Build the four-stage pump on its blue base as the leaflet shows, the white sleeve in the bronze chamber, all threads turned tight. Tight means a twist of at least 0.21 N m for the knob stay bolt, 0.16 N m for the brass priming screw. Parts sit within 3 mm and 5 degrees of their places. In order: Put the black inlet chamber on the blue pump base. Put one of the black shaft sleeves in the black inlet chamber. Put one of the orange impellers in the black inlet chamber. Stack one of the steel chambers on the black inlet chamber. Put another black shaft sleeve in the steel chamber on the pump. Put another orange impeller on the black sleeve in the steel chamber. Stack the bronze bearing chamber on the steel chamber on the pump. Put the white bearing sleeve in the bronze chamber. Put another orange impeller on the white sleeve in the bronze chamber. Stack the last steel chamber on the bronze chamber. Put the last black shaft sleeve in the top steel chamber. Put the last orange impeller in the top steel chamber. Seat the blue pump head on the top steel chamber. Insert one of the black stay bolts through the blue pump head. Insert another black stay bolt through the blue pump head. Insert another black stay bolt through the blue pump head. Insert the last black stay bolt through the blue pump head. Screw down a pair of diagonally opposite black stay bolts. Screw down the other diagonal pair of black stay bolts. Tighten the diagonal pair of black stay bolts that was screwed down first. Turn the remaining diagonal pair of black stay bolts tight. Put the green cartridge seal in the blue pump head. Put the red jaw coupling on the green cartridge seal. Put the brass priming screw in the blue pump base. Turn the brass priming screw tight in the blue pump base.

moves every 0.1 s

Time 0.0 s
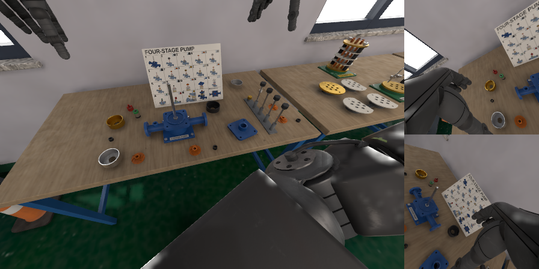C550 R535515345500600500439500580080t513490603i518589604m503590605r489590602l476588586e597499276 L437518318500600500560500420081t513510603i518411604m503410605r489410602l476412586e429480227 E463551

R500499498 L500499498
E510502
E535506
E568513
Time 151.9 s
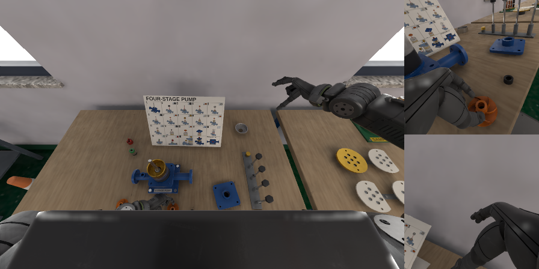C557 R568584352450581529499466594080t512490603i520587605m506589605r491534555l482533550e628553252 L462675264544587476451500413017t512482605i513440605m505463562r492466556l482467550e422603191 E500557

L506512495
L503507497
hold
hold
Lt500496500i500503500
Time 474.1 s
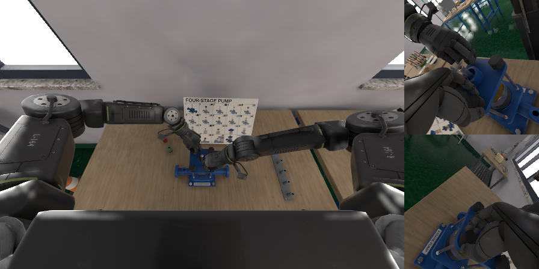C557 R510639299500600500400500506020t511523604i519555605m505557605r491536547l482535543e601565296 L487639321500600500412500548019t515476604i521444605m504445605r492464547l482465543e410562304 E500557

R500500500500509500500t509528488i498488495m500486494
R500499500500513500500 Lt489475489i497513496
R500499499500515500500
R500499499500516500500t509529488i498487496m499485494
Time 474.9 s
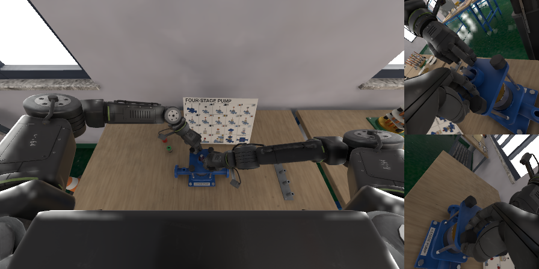C557 R509639299500600500407500537020t511524604i519556605m505558605r491536547l482535543e603575290 L488639321500600500413500548000t501455595i521446605m505449604r492464547l482465543e410562304 E500557

Lt512506504i497508497m500506497
Lt511508505i498507498m500503498
Lt511510505i499506498m500502499
Lt510511506i499505499m500501500
Lt510508505i499508498m500504499
Rt508523491i498488496m500487495 Lt510508506
Rt503508498i499496499m500495499 Li499508498m500504499
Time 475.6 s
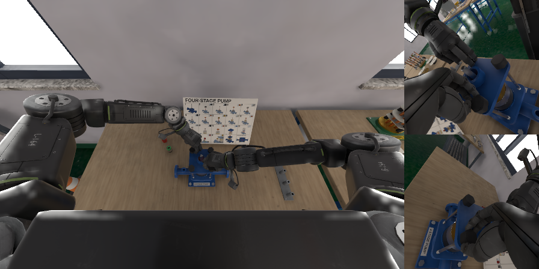C557 R509639299500600500409500542020t511524604i520556605m505558605r491536547l482535543e602577288 L488638322500600501413500549000t503456596i520446605m505450604r492464547l482465543e410562304 E500557

Rt500499500i500501500m500501500 Lt510509506
Rt500499500i500501500 Lt510511506i499506499m500502500
Rt500498500i500502500m500502500 Lt510513507i499505499m500501500r500500501l500500501
Rt500498500i500502500m500502500 Lt510515507r500501502l501501502
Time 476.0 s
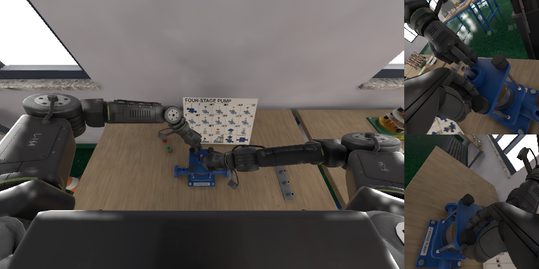C557 R509639299500600500409500542025t511522604i520559605m505560606r491536547l482535543e602577288 L488638322500600501413500549000t503456597i521446606m505449605r492464547l482465543e409562304 E500557

R498500499t500493500i499505500m500505500r500499501l500500501 Li499504499r500501503l501501503
Rt501494500i499505500r500499504l500499503 Lt510516507m500500499r500501503
Ri500505500m500502499r500499503 Lr500501503l500501503
Ri500501500m500499499r500499506l501498503 Lt510517507i499503499
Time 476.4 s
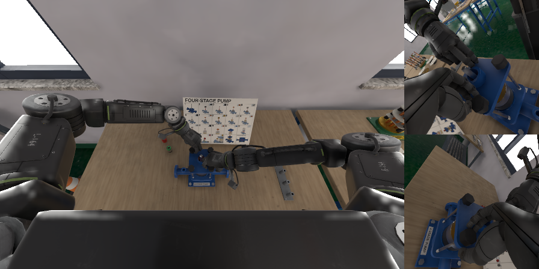C557 R509639299500600500409500542035t512516604i520565605m505564605r491535550l481534546e602577288 L488638322500600501413500549000t503457597i520446606m505449605r492465551l482466546e409562304 E500557

R497498498i500498500l501499503 Lm500500501r500501502l500501502
R497489498m500499500r500499504 Lr500500502
R498478499t501499500i500499500m500501500r500500502 Ll500500501
R498469501500498500500m500501500l500500502e504478507 Ll500500501
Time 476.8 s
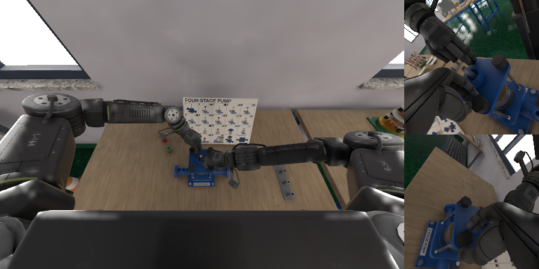C557 R509635299500600500409500542035t512516604i519563605m505563605r491534555l482533549e602576289 L488638322500600501413500549000t503457597i520445606m505448606r492466553l482467548e409562304 E500557

R498466503500495500500 Lt510517507r500500501
R497468507500489500500
R496474512500484499500
R496481520500480499500
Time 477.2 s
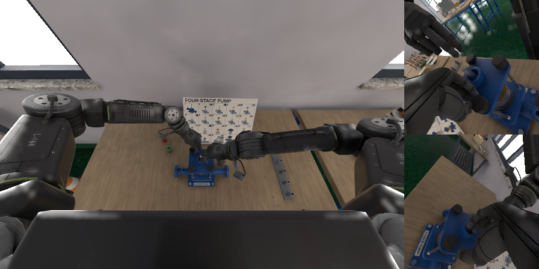C557 R509625302500600500405500530036t513515604i520563605m505564605r491534555l482533550e603566292 L488638322500600501413500549000t503457598i520445606m505449606r492466554l482467549e409562304 E500557

R496488528500481500500
R497499536500487500500 Ll501500501
R497509540
R497515536500498500500
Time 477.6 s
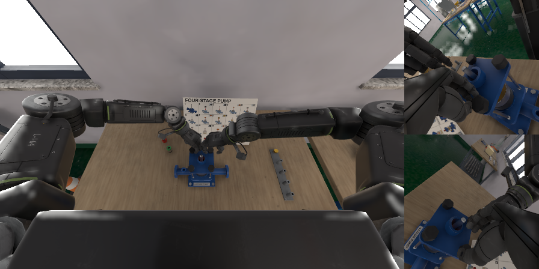C557 R509625314500600500401500516036t513515604i520563605m505564605r491534555l482533550e600559297 L488638322500600501413500549000t503457598i520445606m505449606r492466554l482467549e409562304 E500557

R497514529 Lt508517506m500500499
R497509518e493499506 Lt507519507i500501500m500497500r500500501
Lt507523507i500496500m500492500
Lt506526507i500494499m500490500l500500501
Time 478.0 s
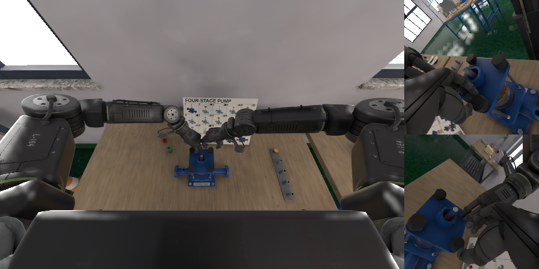C557 R509629320500600500401500515034t513515604i520563605m506561605r491534555l482533550e598559299 L487638322501600500412500548010t501465600i520442606m505444606r492466555l483467549e409562304 E500557

Rm499503501 Lt508524506i500494499
R498499499m499503501 Lt511517503r500501501
Rm500503500 Lt506506501
Rm500503500 Lt503501500
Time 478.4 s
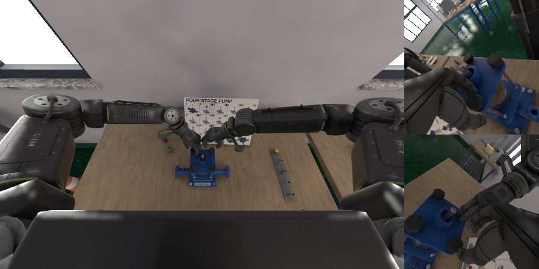C557 R509628320500600500401500516035t513515604i520563605m505563605r491534555l482533550e600559299 L488639321500600500412500548037t513487605i520437605m505438605r492467556l482467550e410562303 E500557

L502498499i500501500
L501489499t500498500r499500500
L500478499t500499500i500499500m500499500
L500468495i500499500
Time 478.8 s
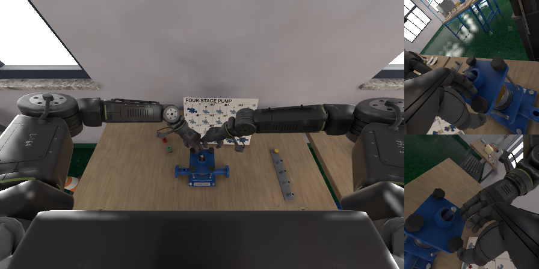C557 R509628320500600500401500516036t513515604i520563605m505564605r491534555l482533550e599559299 L487635321500600500412500548035t513485605i520437605m505437605r491467556l482467550e409561303 E500557

L500465488
L500468473m500499500
Rm501500500 L500475459r500499500e486479494
Rm500499500 L500484450
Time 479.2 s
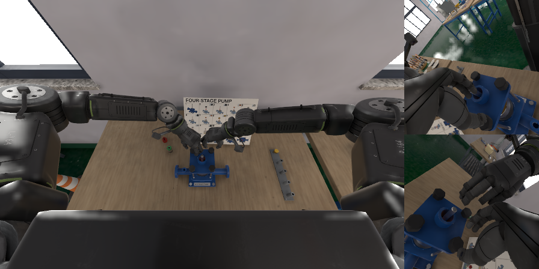C557 R509629320500600500401500516036t513515604i520563605m505565605r491534555l482533550e599559299 L488625312500600501412499548036t513484605i520436605m505436605r491466556l482467550e405554302 E500557

Rm500498500 L500493449
Rt500500501 L500506460
L500515474
L501515487
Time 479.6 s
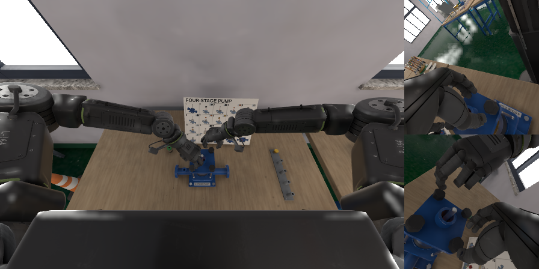C557 R509629320500600500401500516036t513515605i520563605m505564605r491534555l482533550e599559299 L488627300500600501412499548036t513484605i520436605m505436605r491466556l482467550e403553301 E500557

hold
hold
hold
hold
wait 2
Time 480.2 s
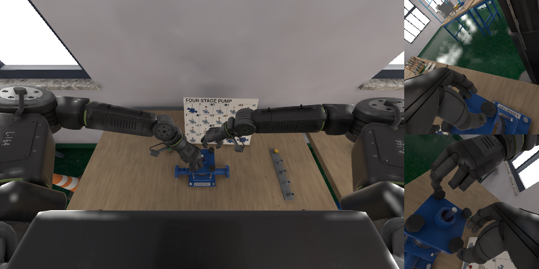C557 R509629320500600500401500516035t513515605i520563605m505564605r491534555l482533550e599559299 L488629300500600500413500548036t513484605i520436605m505436605r491466556l482467550e403554301 E500557

R500505499500495500500 L499505499500495500500
R500510499500489500500 L499510499500490500500
R500516500500483500500 L499515499500484500500e499501499
R500518500500480500500 L499518499500480500500e498500499
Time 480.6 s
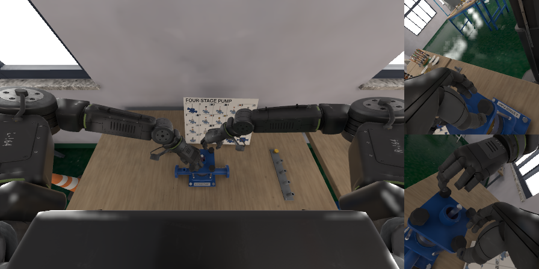C557 R509632321500600500400500503035t513515605i520563605m505564605r491534555l482533550e598559300 L488632300500600500407500538036t513484605i520436605m505436605r491466556l482467550e403554300 E500557

R500518500500478500500 L500518498500478500500e499503499
R500517499500478500500 L500517498500478500500
R500514499500480500500 L500514498500481500500
R500511498500484501500 L500510498500484500500
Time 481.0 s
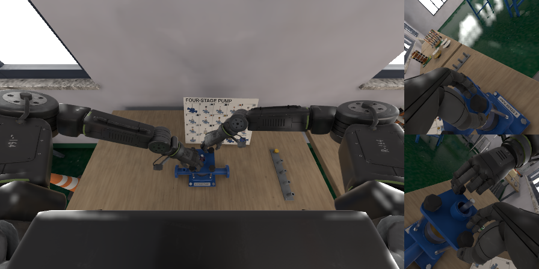C557 R509637321500600500402500479035t513515605i520563605m505564605r491534555l482533550e594563301 L488638300499600500401499514036t513484605i520436605m505436605r491466556l482467550e402556299 E500557

R500506498500490501500 L500506498501490499500
hold
L500501499501498500500
R500500499t500504500i500498500m500497500 Lt500497500i500503500m500503500
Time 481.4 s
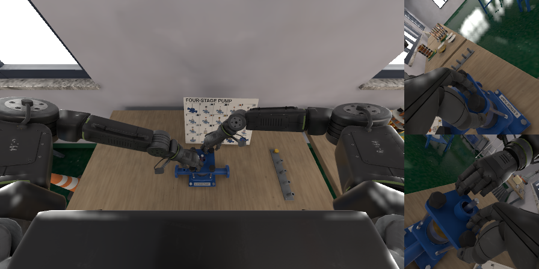C557 R509639321499600500404499473035t513515605i520563605m505564605r491534555l482533550e593565302 L488639300500600500400500508036t513484605i520437605m505436605r491466556l482467550e400559298 E500557

Rt500509500i500492500m500491500 L501499499t500491500i500508500m500509500
Rt500505499i500495500m500496500 Lt500496500i500505500m500505500
Rt501512497i500495499m500495498r500500499l500500499 Lt500489498i499505499m500505498r500500499l500500499
Rt502523492i499491497m500491496r500500498l501500498 Lt502479493i498510497m500509496r500500497l500500498
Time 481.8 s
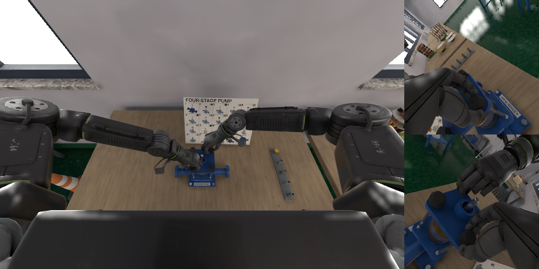C557 R509639321499600500404499473023t513522604i520557605m505558605r491534555l482533550e593565302 L488639300499600500400499508023t513478604i520442605m505443605r491466555l482467550e400559297 E500557

Rt504534485i498484495m499484493 Lt503467485i498516495m499515493
Rt504534484i498484495m499484493r500500498l501500498 Lt504467484i498517494l501500498
Rt504534484i498484495m499483493r500500498l501500498 L500499498500501500500t504466484i498519494m499516494r500500498l501499498
R499499499501501500500i498484494r500500498 L500499498500502500500r500500498
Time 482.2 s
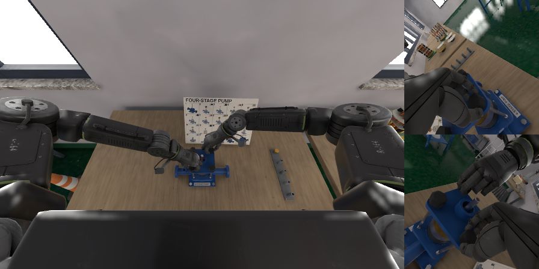C557 R510639320500600500404499473019t513523604i520555605m504556604r492534552l483533547e593565301 L488639300500600500400500508019t513475604i521443605m504445604r491466552l482467547e400559297 E500557

R499499499501503500500t504534483r500500498l500500498 L501499498500503500500r500500498l500500498
R499499499500504500500r500500498l500500498 L500500498500504500500r500500498l500500498
R499499499500508500500 L500500498500508500500t504468485m501513494r500500498
R499499499500512500500t504534484r500500498l500500498 L500500498500512500500t503469485i497516494m501512494r500500498l500500498e508493507
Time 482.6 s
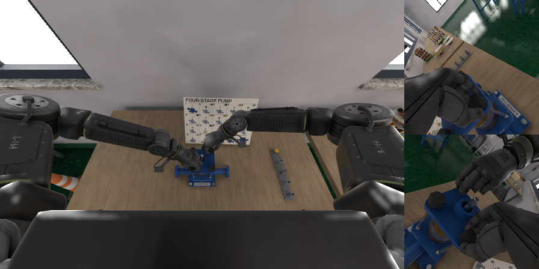C557 R509639320500600500402500478019t512523604i520555604m504556604r492534550l482533545e594565301 L488639300500600500401500514019t514476604i521443605m503446604r491466550l482466545e401558299 E500557

R499499499500515500500 L500499498500515500500t503470487m502511495r500499498l500499498e506497505
R499499499500517500500t505533485i498485495m500485494r500501498l500501499 L500499498500517500500t502471487i497516495r500499498
R499499499500517500500e503492500 L500499497500517500500t500472487
R499499499501518500500t506531486i498486495l500501499 L500500496499518500500
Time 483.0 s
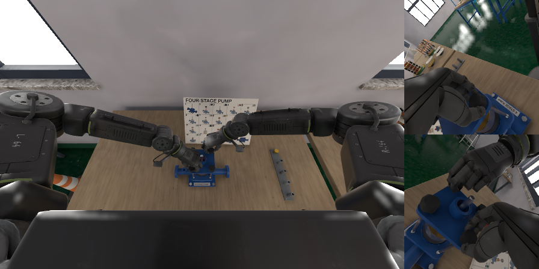C557 R509639320500600500400500496019t510524604i520555605m504556605r492534548l482534544e595563301 L488639300500600501405500531019t518476604i520442605m504446604r492465548l482465544e403557300 E500557

R499499499501518500500r500501499l500501499 L499500496499518500500
R499498500501518500500t507530487m501485494 L499500495499518500500t495472488m500510495r500499499l500499499
R499499500500518500500i498487495 L499499496500518500500
R499499500500517500500 L499499496500517500500
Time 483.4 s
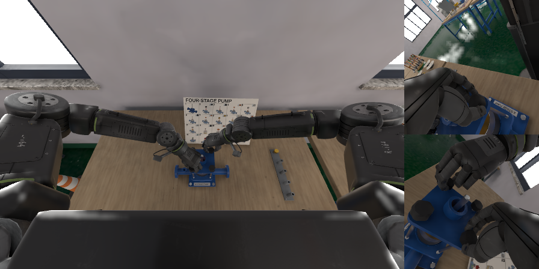C557 R509639320500600500401500516019t509524604i520554604m506557605r492535548l482535543e597563300 L488639300500600500413500549019t518476604i520442605m503446604r492465547l481465543e405559301 E500557

R499499500500512500500t509529488i498488496r500501499l500501500 L499499497500512500500t493472487r500499499
hold
Rt510529488m498485494
R500499499t511529488m498486494 L499500498500502501500t492472487m502512495
